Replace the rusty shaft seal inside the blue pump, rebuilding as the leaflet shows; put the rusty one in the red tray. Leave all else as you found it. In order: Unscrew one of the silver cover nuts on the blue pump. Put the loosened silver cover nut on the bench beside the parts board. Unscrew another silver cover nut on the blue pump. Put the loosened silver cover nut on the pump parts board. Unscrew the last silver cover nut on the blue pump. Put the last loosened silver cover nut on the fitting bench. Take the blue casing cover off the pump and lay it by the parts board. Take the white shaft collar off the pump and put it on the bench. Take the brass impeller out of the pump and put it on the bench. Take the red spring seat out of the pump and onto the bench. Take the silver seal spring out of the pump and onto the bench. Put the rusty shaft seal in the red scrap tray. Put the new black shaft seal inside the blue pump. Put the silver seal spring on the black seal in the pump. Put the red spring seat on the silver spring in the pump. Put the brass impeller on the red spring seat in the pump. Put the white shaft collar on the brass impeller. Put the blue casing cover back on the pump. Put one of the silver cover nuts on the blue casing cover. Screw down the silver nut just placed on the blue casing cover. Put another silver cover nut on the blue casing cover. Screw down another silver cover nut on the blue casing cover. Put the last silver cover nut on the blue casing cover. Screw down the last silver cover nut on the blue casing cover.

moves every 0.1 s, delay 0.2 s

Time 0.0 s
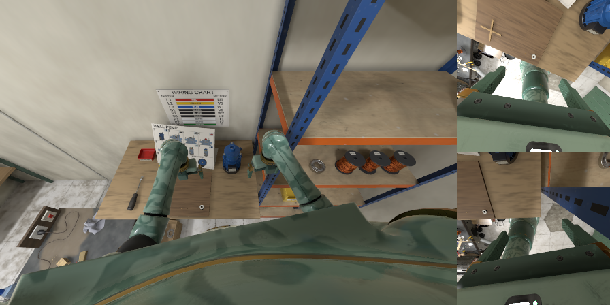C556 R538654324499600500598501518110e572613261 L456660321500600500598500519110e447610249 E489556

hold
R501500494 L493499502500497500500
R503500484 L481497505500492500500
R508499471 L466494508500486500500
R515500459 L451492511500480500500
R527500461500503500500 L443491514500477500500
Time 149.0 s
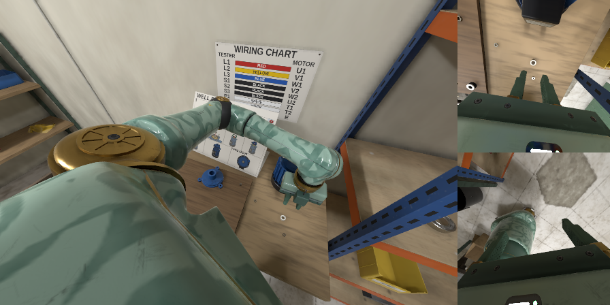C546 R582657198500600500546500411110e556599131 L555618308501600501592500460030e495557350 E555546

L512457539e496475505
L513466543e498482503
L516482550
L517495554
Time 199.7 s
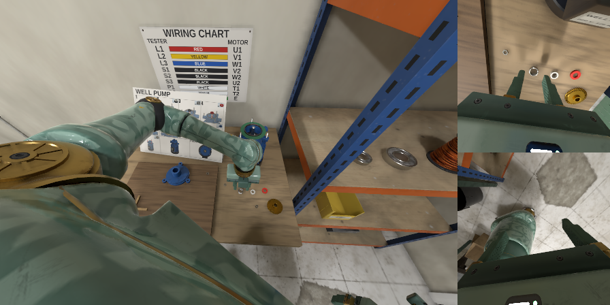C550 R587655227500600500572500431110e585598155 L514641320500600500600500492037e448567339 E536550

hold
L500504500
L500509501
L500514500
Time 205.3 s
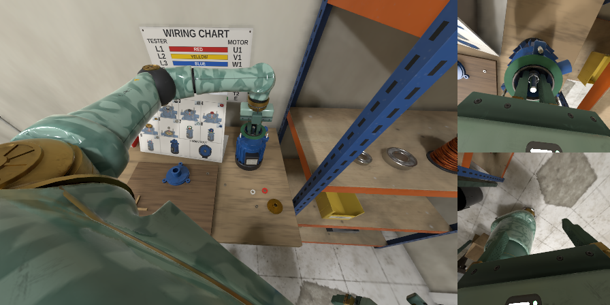C550 R587655227500600500572500431110e585598155 L526607362500600500600500491020e457548343 E536550

L500499500500500500515
L500499500500500500509
hold
hold
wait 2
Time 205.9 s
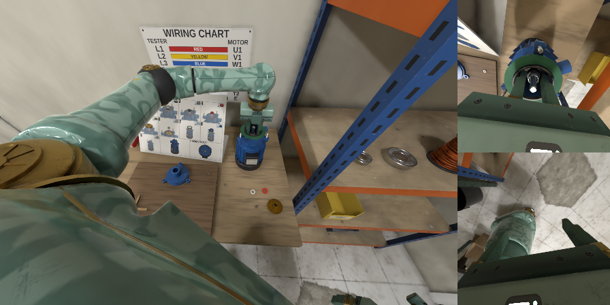C550 R587655227500600500572500431110e585598155 L526607362500600500600500491029e457548343 E536550

L500493499
L500485499
L499476500
L500471498500500500504
L503472490
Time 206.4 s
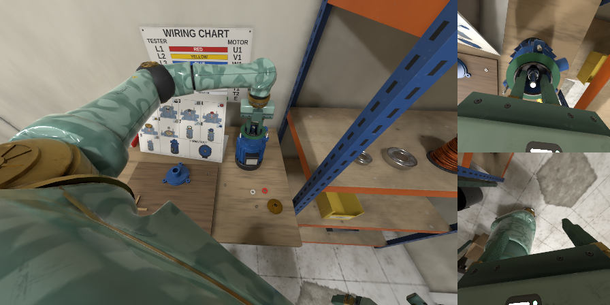C550 R587655227500600500572500431110e584598155 L526602362500600500600500491029e456545344 E536550

L507477478
L513488461e508494500
L517500447500500500503
L518516445
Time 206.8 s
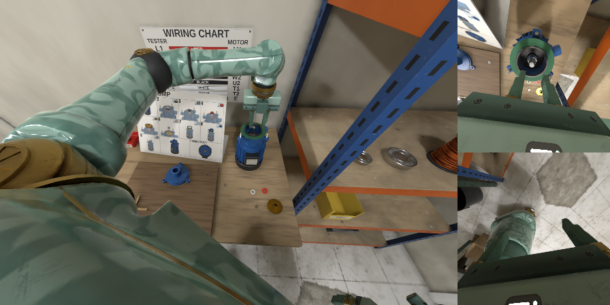C550 R587655227500600500572500431110e585598155 L529592352500600500600500491033e458539344 E536550

L516529451
L514542458
L511550464499500500504
L510554469
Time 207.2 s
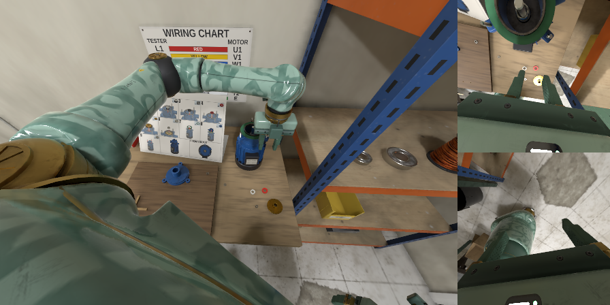C550 R587655227500600500572500431110e585597155 L537606329500600501600500492040e465544343 E536550

L508553475e512536491
L504547485e507534491
L501539495
L500535499
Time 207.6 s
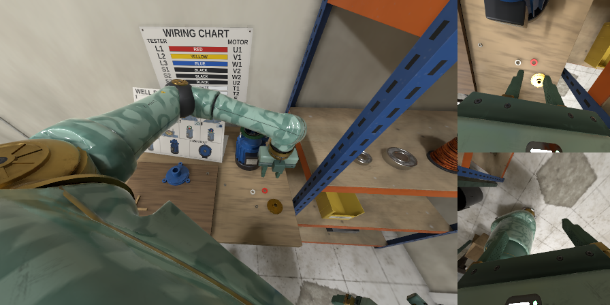C550 R587655227500600500572500431110e584597155 L539626321500600500600500492040e471559339 E536550

L500533500
L500527500
L499519500
L499510500
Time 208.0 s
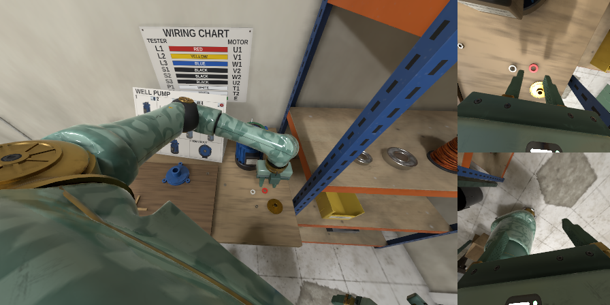C550 R587655227500600500572500431110e585597155 L540639321500600500600500492040e471567336 E536550

hold
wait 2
L500500500
hold
hold
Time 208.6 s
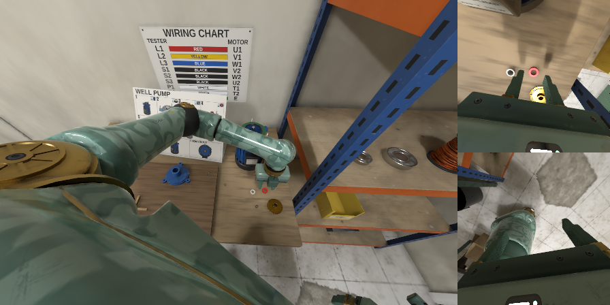C550 R587655227500600500572500431110e585597155 L540642321500600500600500492040e471569336 E536550

hold
L500503499
L500508498
L500513499
L500514500
L500511500
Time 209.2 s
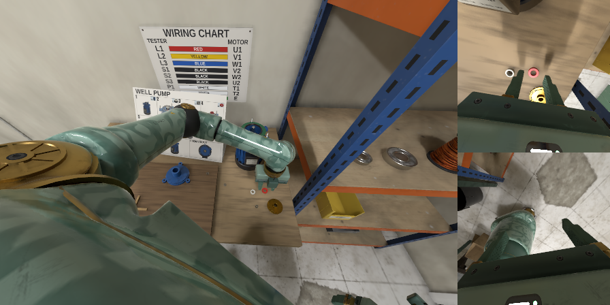C550 R587655227500600500572500431110e585597155 L540645320500600500600500492040e472571335 E536550

L500507499
hold
L499500500500500500460
hold
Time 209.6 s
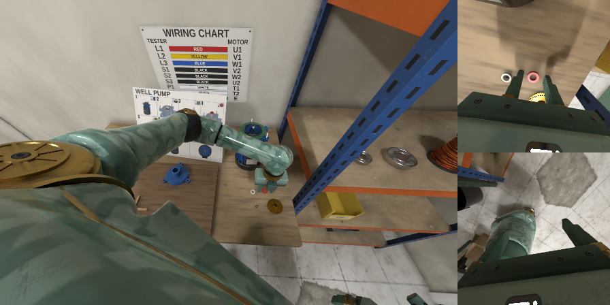C550 R587655227500600500572500431110e585597155 L540649320500600500600500492040e472573334 E536550

hold
hold
hold
hold
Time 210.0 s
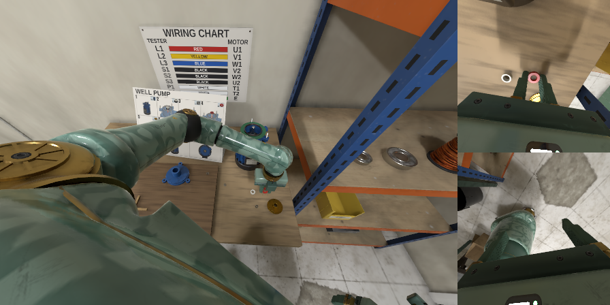C550 R587655227500600500572500431110e585597155 L540649320500600500600500492023e472572334 E536550

L500491500
L500481500
L500469500
L500460500
L500455500
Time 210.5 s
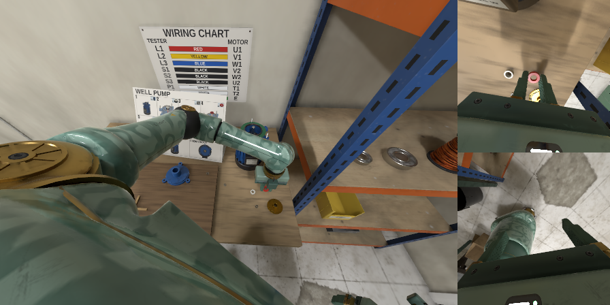C550 R587655227500600500572500431110e585597155 L540641320500600500600500492023e471568336 E536550

L499454501
L498453505
L496451511
L493452521
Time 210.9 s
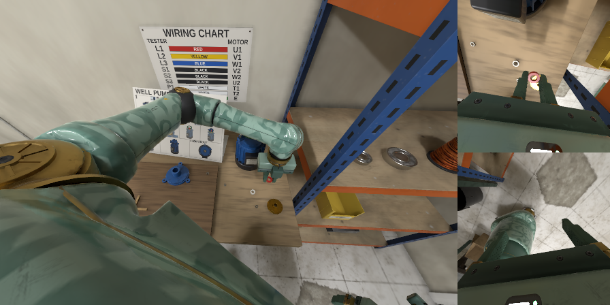C550 R587655227500600500572500431110e585597155 L539619322501600500600499492023e470556340 E536550

L490452528
L489451532
L489454534
L487470540
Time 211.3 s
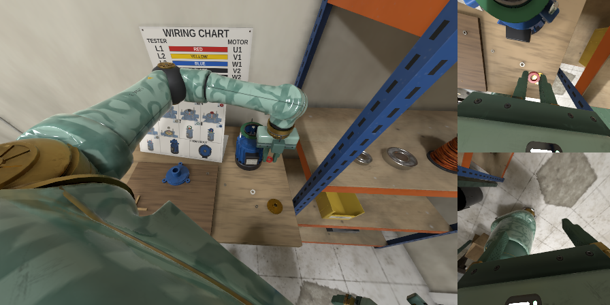C550 R587655227500600500572500431110e585597155 L536601332501600500600499492023e464543343 E536550

L483487549
L481498554
L482501551
L488504534
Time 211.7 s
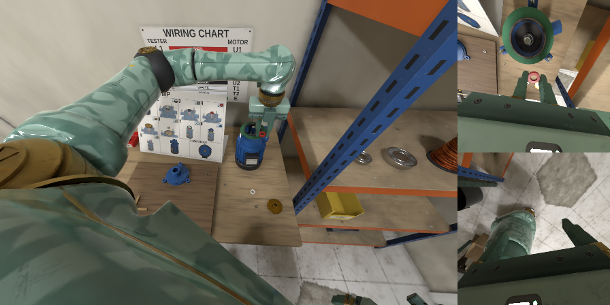C550 R587655227500600500572500431110e585597155 L529593352500600499600500492023e458540344 E536550

L495505516
L499504504e501507500
hold
hold
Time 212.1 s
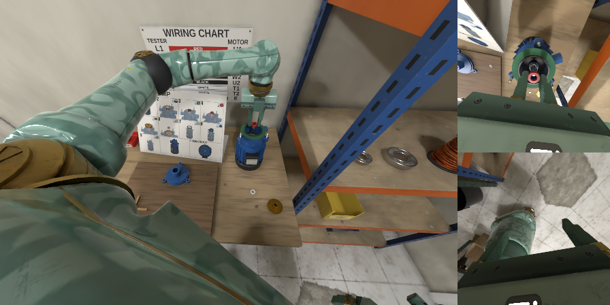C550 R587655227500600500572500431110e585597155 L526595362500600500600500492023e456542344 E536550

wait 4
L500501500
L500503500
L499505500
L499506499
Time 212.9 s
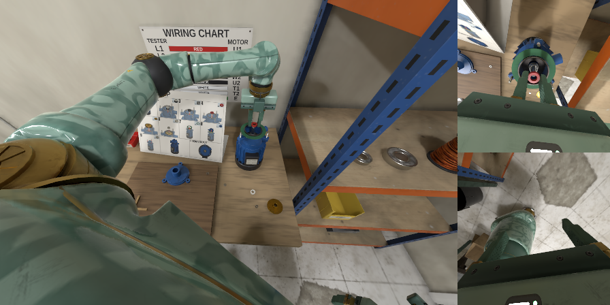C550 R587655227500600500572500431110e585597155 L526596362500600500600500492023e456543344 E536550

L500505499
L500504500
hold
hold
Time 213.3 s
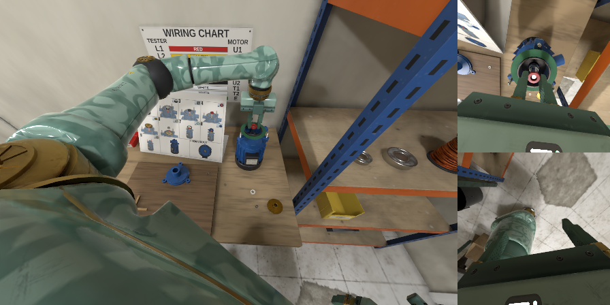C550 R587655227500600500572500431110e585597155 L526598361500600500600500492023e456544344 E536550

hold
L500504500
L500509500
L500513500
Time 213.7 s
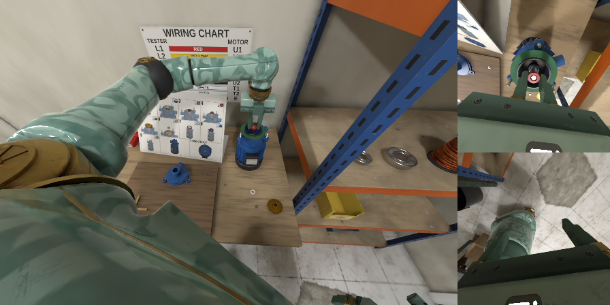C550 R587655227500600500572500431110e585597155 L526599362500600500600500492023e456544344 E536550

L500514500
L500511500
L500506500
hold
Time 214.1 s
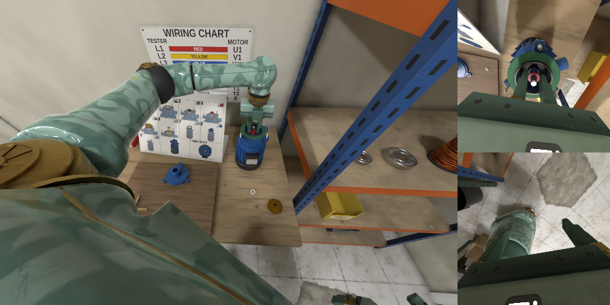C550 R587655227500600500572500431110e585597155 L526605362500600500600500492023e456547343 E536550

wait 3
L500499500500500500514
L500499500500500500507
hold
hold
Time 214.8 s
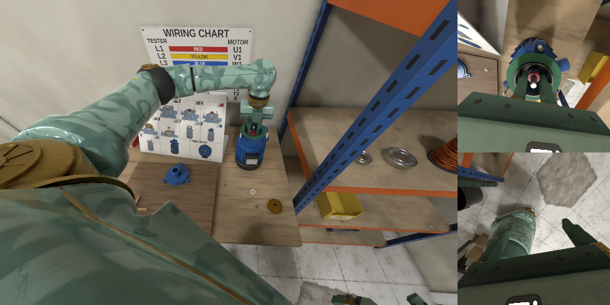C550 R587655227500600500572500431110e585597155 L526605362500600500600500492037e456547343 E536550

hold
hold
L499494500
L499486500
L500478500
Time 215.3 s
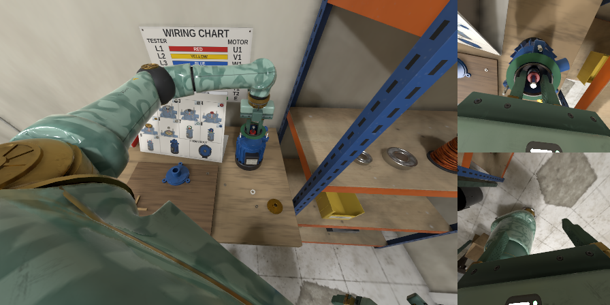C550 R587655227500600500572500431110e585597155 L526604362500600500600500492030e456547343 E536550

L501474497500500500504
L505477485
L510484471
L516493457
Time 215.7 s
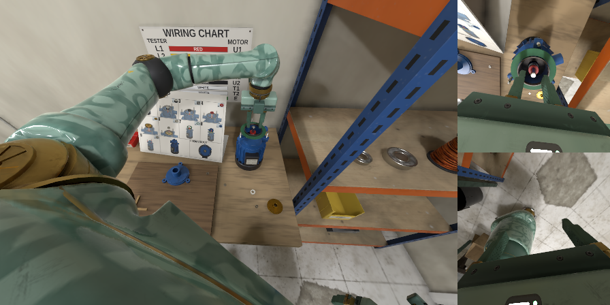C550 R587655227500600500572500431110e585597155 L528593357500600500600500492034e456541344 E536550

L519502449
L519515448
L516527452
L515537457
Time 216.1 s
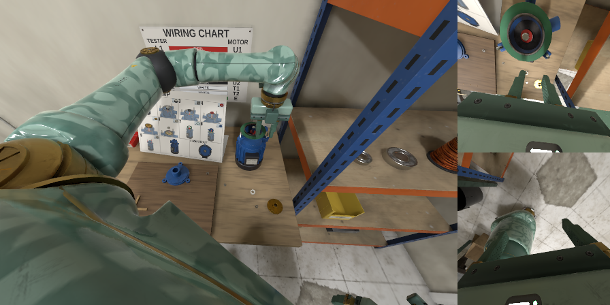C550 R587655227500600500572500431110e585597155 L535597337500600500600500492034e462540343 E536550

L514542460500500500504
L514543461e522530492
L514544460
L514544460
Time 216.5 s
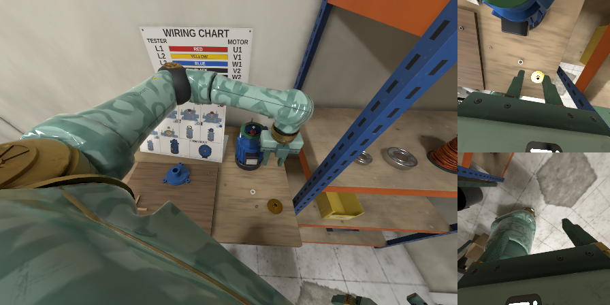C550 R587655227500600500572500431110e585597155 L540612321499600500600501492038e472550341 E536550

L513543463
L510540471
L507536482500500499503
L503527492
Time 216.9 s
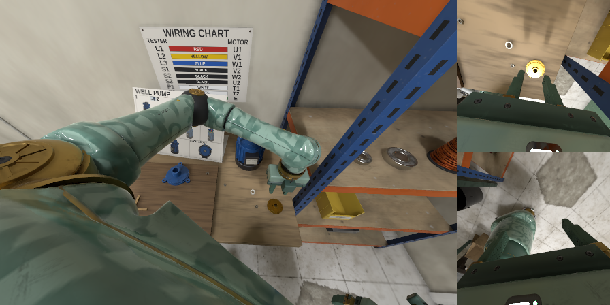C550 R587655227500600500572500431110e584597155 L546633305499600500600501492038e481562335 E536550

L500518498
L500509500500500499495
hold
L500500501
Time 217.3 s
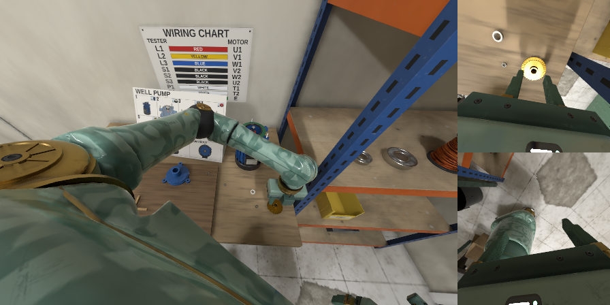C550 R587655227500600500572500431110e585597155 L547640304500600500600500492036e482568332 E536550

hold
hold
hold
L499504500
L499509500
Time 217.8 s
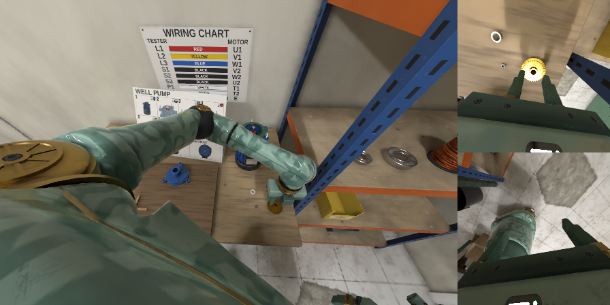C550 R587655227500600500572500431110e585597155 L547640304500600500600500492036e482568332 E536550

L499513500
L500515500
L500512500
L500508499
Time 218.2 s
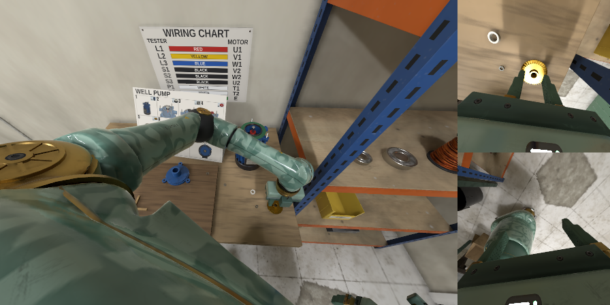C550 R587655227500600500572500431110e585597155 L547645304500600500600500492036e482571331 E536550

hold
L499500500500500500464
hold
L500500500
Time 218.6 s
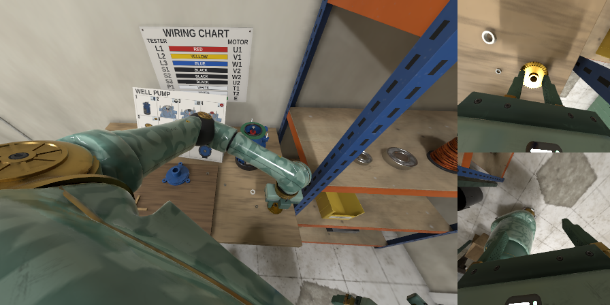C550 R587655227500600500572500431110e585597155 L546647304500600500600500492019e482572330 E536550

hold
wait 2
L500490500
L500479500
L500466500
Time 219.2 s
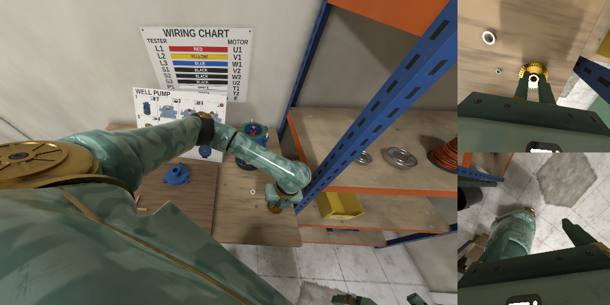C550 R587655227500600500572500431110e584597155 L546646304500600500600500492019e482572330 E536550

L498456502
L496451511
L492452521
L489454531
